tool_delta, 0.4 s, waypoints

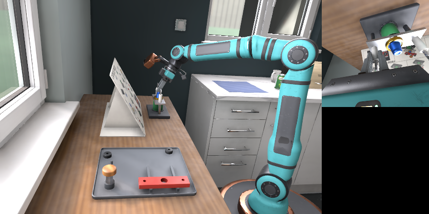R 13 357 1234, -46 89 -6, 14 0 -99, 17. Camera 473, 3 35 94, 100 -8 0

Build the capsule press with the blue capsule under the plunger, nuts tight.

R501501501500500500512
